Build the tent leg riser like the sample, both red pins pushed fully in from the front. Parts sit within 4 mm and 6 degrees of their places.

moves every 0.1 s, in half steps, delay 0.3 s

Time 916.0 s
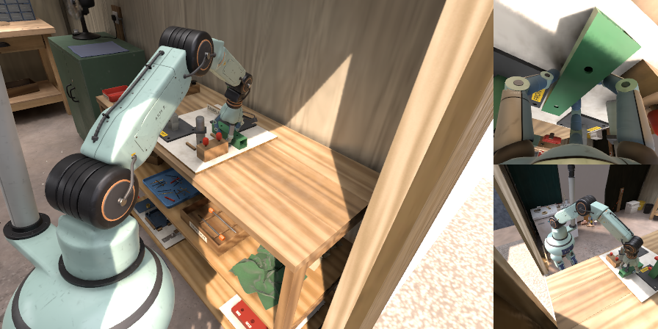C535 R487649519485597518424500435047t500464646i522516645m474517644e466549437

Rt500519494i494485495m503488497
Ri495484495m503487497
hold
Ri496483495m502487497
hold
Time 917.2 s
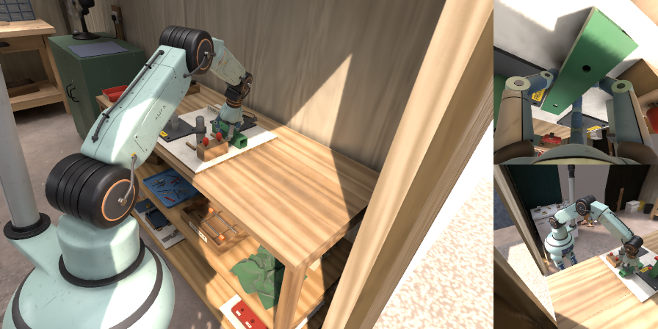C535 R487648519485597518424500435040t500463647i517514644m480514644e466548437

R502486500i499484496m498487498
hold
hold
R484484502498492486500
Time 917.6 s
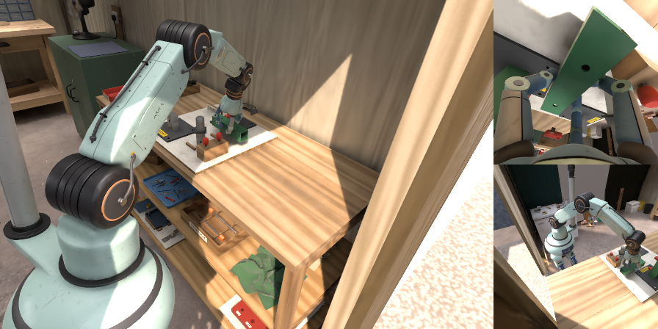C535 R487640519485597518424500435040t500462647i517513644m480513644e465545435

R466468506496482472500
R452456510496474462500
R446452510496468456500
R444448510496466454500
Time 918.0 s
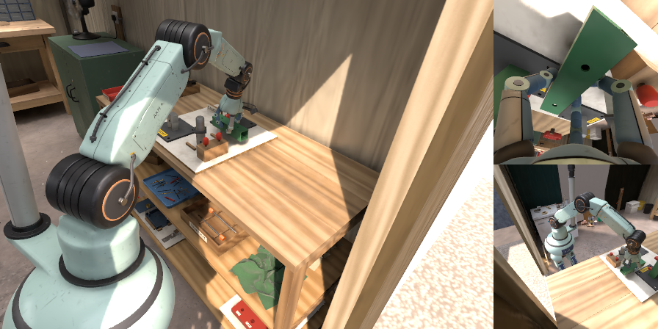C535 R487639519488598517426502433040t500462647i517513644m479513644e463544435

R444448510498466454500i489490493m511493494
R444450510498466456500
R444452508498466456500
R444456508498464456500t500520494i491487494m506490496
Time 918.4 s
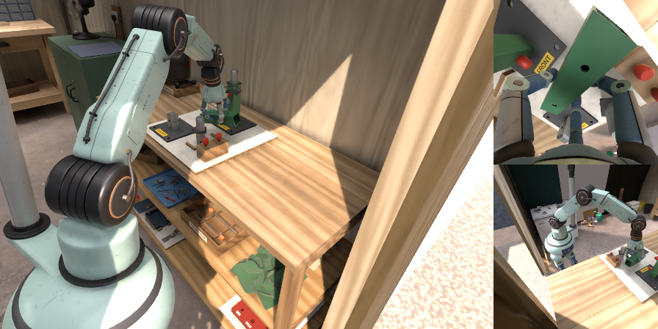C535 R477630521515598514446520418040t500462647i517513644m479513645e451536434

R444456508498464456500
R446460506498464456500i493485494m504489497
R446462506500464456500
R444464506500464456500
